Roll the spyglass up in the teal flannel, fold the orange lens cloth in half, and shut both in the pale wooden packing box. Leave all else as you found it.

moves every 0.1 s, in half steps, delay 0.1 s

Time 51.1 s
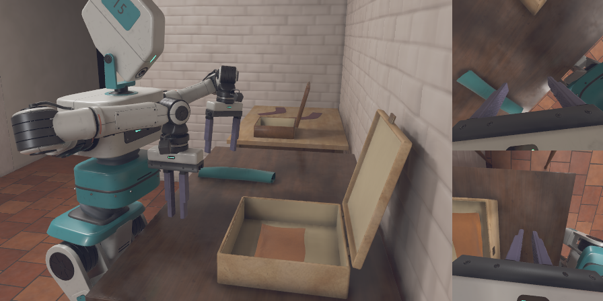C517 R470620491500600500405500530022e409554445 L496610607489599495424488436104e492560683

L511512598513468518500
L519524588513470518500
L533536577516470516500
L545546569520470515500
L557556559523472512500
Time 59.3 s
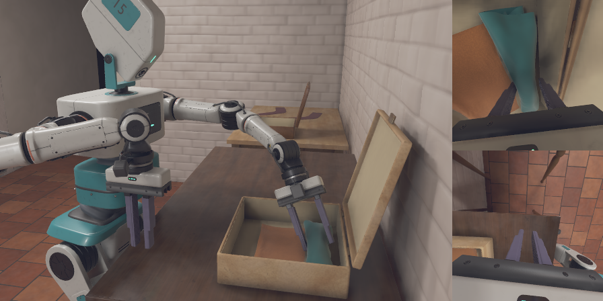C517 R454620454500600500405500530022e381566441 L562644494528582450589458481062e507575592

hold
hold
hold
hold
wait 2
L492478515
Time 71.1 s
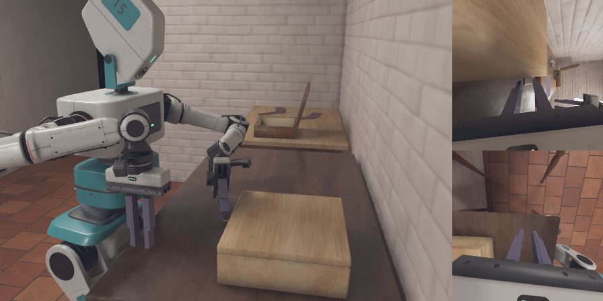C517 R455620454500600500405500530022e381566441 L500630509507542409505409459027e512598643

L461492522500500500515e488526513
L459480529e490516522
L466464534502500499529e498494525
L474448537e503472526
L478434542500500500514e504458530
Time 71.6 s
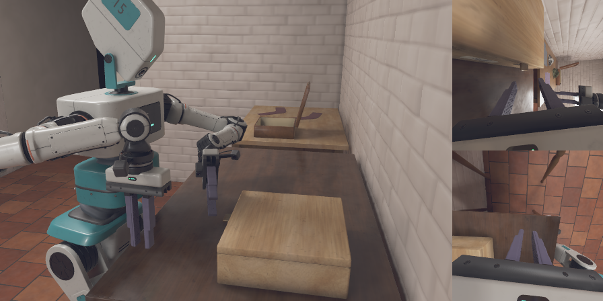C517 R455620454500600500405500530022e381566441 L491623516507542410505409458056e510600647

L479428544e503452534
L481434540e502454530
L488460523
hold
hold
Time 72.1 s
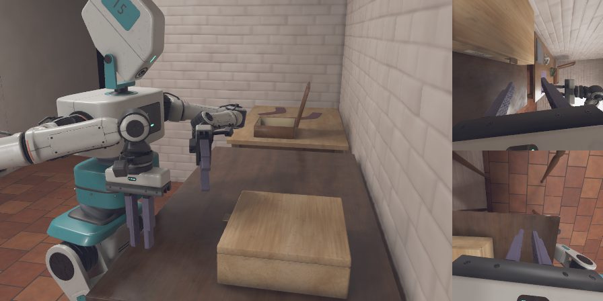C517 R454620454500600500405500530022e381566441 L486609525507542410505409458070e510589655

hold
L500500500
hold
hold
hold
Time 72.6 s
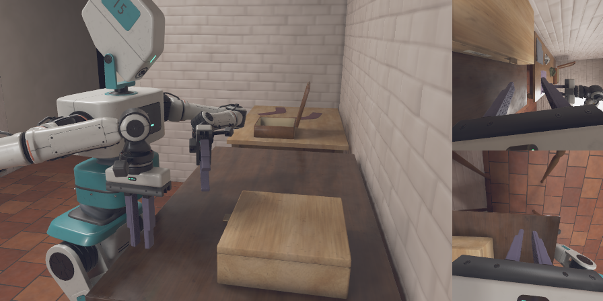C517 R455620454500600500405500530022e381566441 L486609525507542410505409458070e510589655

hold
hold
hold
hold
hold
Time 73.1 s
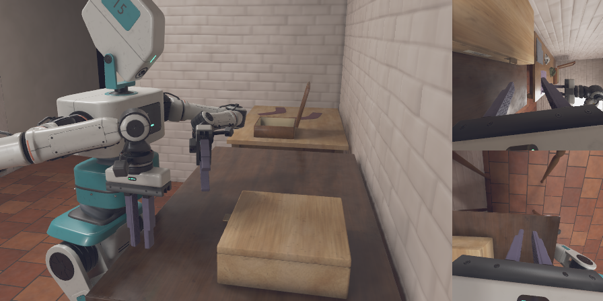C517 R455620454500600500405500530022e381566441 L486609525507542410505409458070e510589655

done
